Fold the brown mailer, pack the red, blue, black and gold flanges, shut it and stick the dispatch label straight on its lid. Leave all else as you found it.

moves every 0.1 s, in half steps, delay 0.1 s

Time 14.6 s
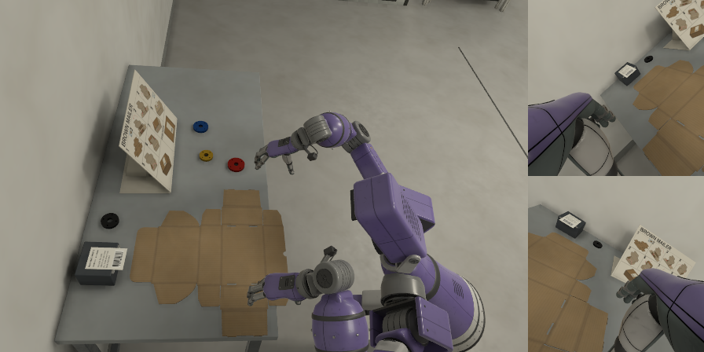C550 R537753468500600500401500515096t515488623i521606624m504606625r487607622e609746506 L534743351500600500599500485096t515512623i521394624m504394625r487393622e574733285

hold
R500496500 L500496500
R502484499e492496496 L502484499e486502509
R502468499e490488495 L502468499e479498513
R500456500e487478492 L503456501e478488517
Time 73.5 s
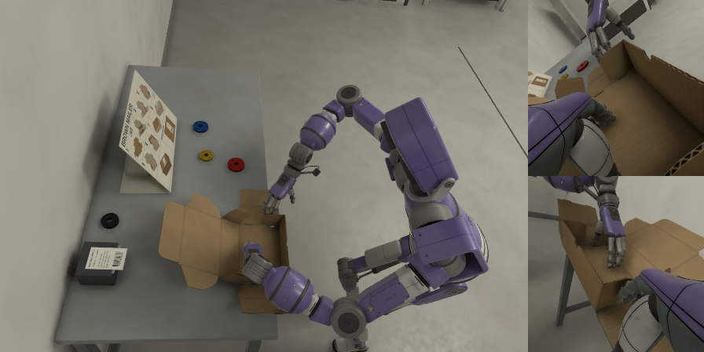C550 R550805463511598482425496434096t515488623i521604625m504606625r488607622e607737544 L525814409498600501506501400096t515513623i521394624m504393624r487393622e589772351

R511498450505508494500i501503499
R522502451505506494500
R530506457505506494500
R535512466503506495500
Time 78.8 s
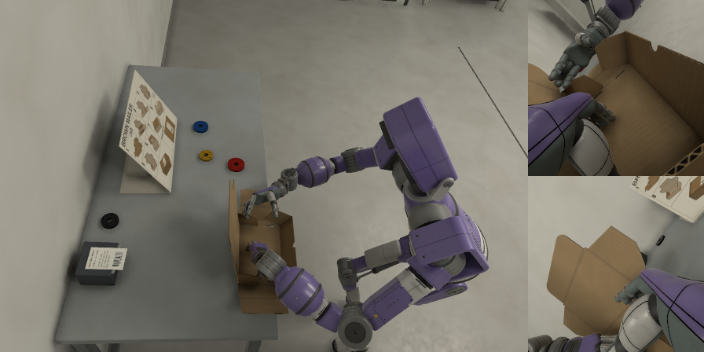C550 R530789446498490401400500502086t515499626i520597627m504604625r490600621e625791519 L527813408483598497507498400096t515512623i521394624m501391626r487393622e594774344

R497506499t501526495i500488500m500491500r497499500 L513400502m502502499
R496506501500500500500t499485498i501503496m500489499r498486500 L531392505499500496500
R498506501t499489500i501497497m500484500r497476500 L555406508500498494500
R499506498t499485501i501502497m500488500r498482500 L586446514501496489500
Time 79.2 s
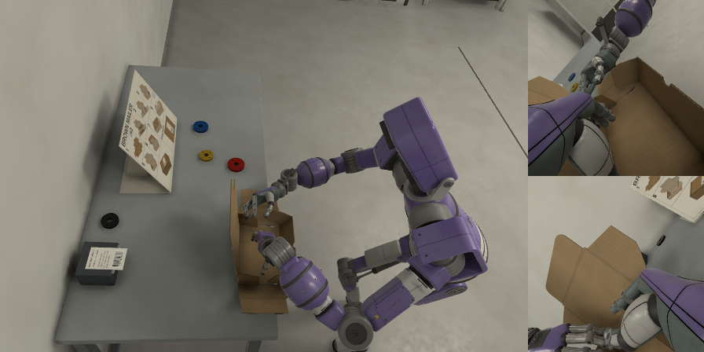C550 R530789445498490401400500502033t516535624i520575629m504591626r490597622e624791518 L531796409483598496507497400096t515512623i521394624m504394625r487393622e591768342

R499504496t500491500i500504498m500498500r498489499 L614482520501494485500
Rt500485500i500512499m500509500r498502500 L627504523501494483500
Rt500486499i500512499m500512499r497509500 L627512523501494483500
Rt500491500r497511500 L609534520501494485500
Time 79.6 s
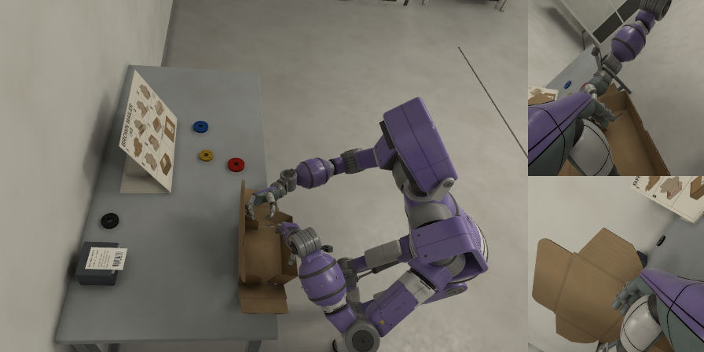C550 R529790445498490401400499503056t515512625i521583626m504583626r488576621e624791518 L554786413492600495511496401096t515512623i521394624m504394625r487393622e596769337

Rt500496500r497510500 L590560518502496487500
Rr497510500 L545580511501498491500
Rr497509500 L501584504
Rr497508499 L472558498
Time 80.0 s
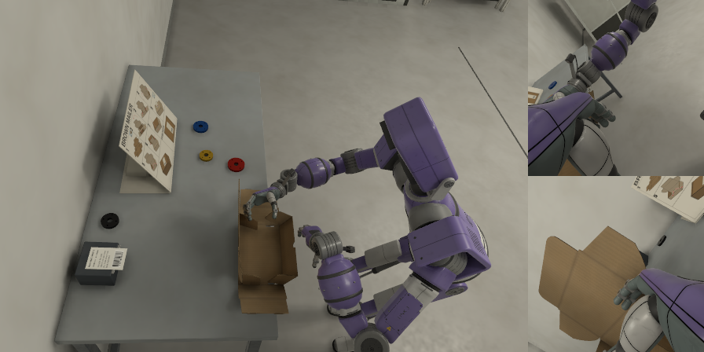C550 R530789445498490401400499502073t515503625i521590625m504591625r488587622e624791518 L573797416500600496514496401096t515512623i521394624m504394625r487393622e605776334

Rr497506499 L458522499
Rr497505499 L458502499
R499508503500500500500r497504500 L464500499
R502512499503500510500 L468500500
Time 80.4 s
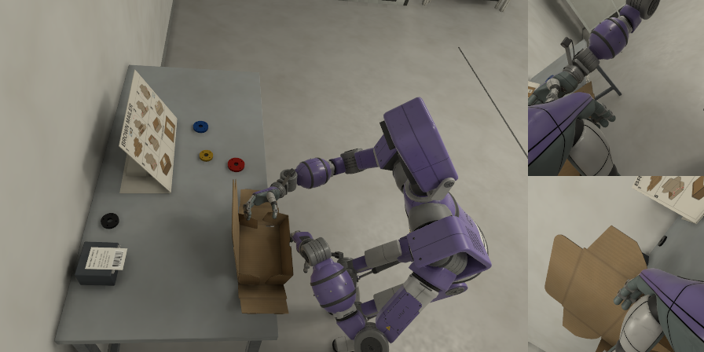C550 R530789445498490401400499502073t515503625i521591625m504591625r488593621e624791518 L566804416501600496514496401096t515512623i521394624m504394625r488393622e605778336

R503516497505500517500t500499500 L470502499
R503516495507502523500r496501500 L480502498r500499499
R505516494508502525500i500501500m500501500
R505516494508500525500r497499500
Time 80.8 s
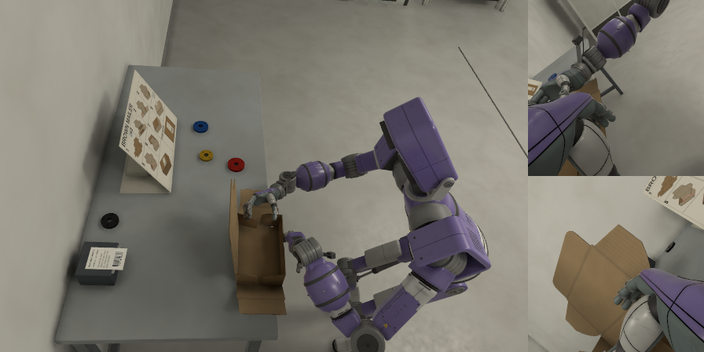C550 R530791445499492400401488502073t515503625i521591625m504591625r488596621e625795513 L561804416500600496514496401096t515512623i521394624m504394625r488394622e602777337

R505514494507500523500r498498500 L503500497r499499500
R503510497504500513500r498497500 L524500478
Rr499497500 L547500451504498499500t500491502i500508502m500503500r499504500
Rr499497501 L550500434518484492500i500509502m500505500r500506500
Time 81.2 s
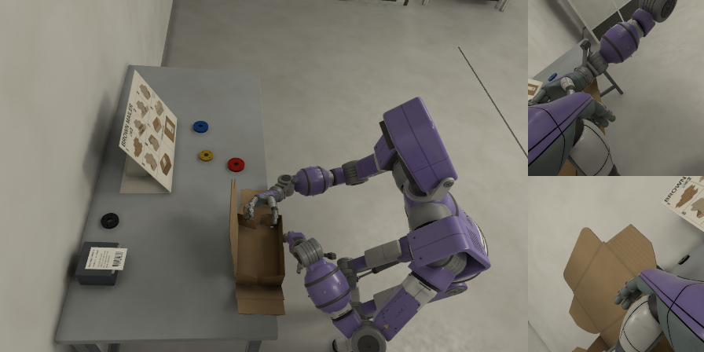C550 R531793444499498400405470502074t516502625i521591625m504592625r486595621e626798508 L562804414500600496514496401096t515512623i521394624m504394625r487393621e604777335

Rr500497501 L540502428535470485500r500506500
Rt498499499 L531504425546460481500m500505500r500506500e627462411
Rt497499499r500497500 L527506420552454479500m500505500e631446418
L521506422550454480500t500494501i500502500m500501500
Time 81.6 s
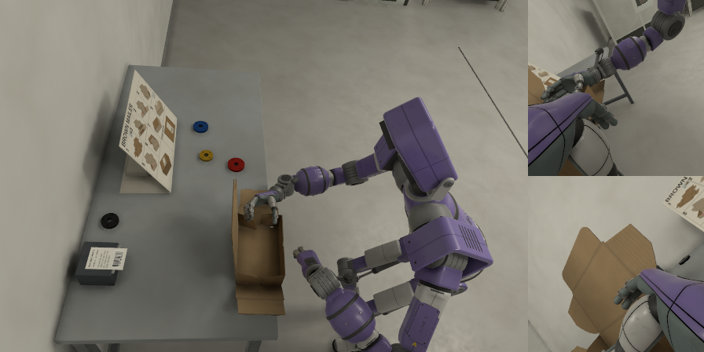C550 R531793444499498400405470502074t517503625i521591625m504592625r486593622e626798508 L572804400507598519532516407087t515503625i521403626m504399625r487400621e626773318

Rr500498500 L519506429549458482500t501500500i500500499m500502500
Rt496498499 L518506431547458483500t500502500i500499500m500501500e591458477
Rt496498500 L518508431545458482500t500503499i500499500
Rt495498500r500499500 L517510429546458481500
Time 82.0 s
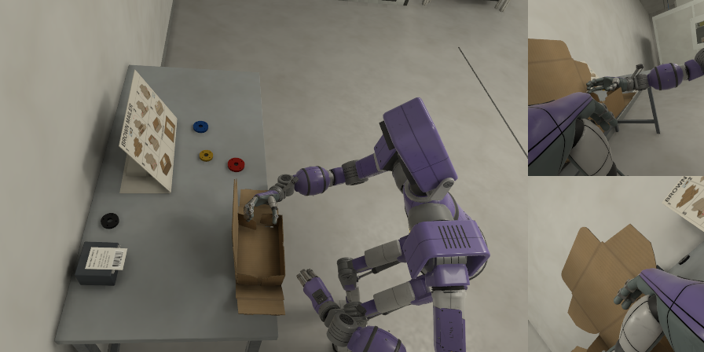C550 R531793444499498400405470502074t517503624i521591625m504592625r487591622e625798508 L576804386508583555562539432084t515502625i521403625m504402625r487403621e649762308

Rt495498500 L522510426550456480500
L523510421554452479500
L520510424555452480500e597568580
Rr501500500 L507508431549456482500e570574587
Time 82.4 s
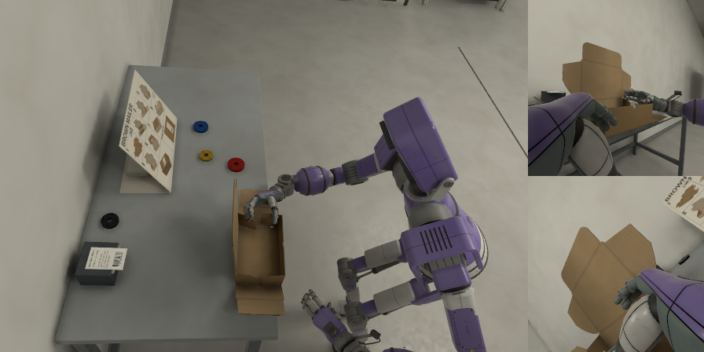C550 R531793444499498400404471502075t516502625i521591625m504592625r487591621e626797508 L580805374498562578582546466085t515503624i521403626m504403625r487403621e671768315

L479502433539466485500e524566568
Rt495498499 L444494442526480490500e472550532
L412488455513490494500
L398490476
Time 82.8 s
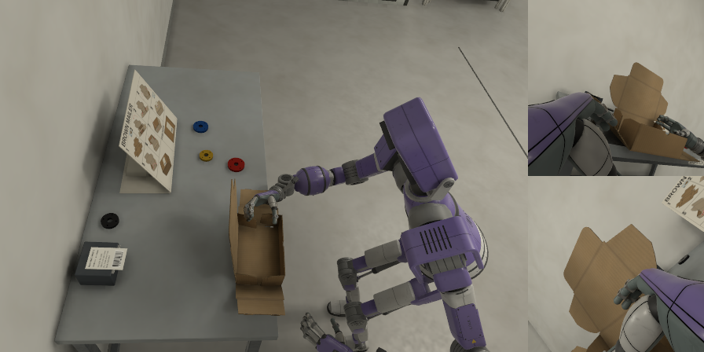C550 R531793444499498400404471502074t515502625i521591625m504592625r488592621e626798508 L576804358478534591591540506085t515503624i521403626m504403625r487403621e677781328

Rr499500501 L406502507
L427516536
L459524549
L480522544
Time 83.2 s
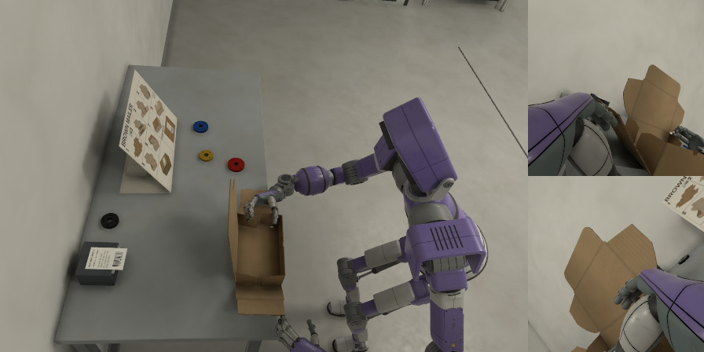C550 R531793444499498400404471502075t515502624i521591625m504592625r488592622e625798508 L556804358478533592592539508085t515503624i521403626m504403625r487403621e660786327

Rr499499500 L493512525
hold
Rr499499499 L501502502
hold
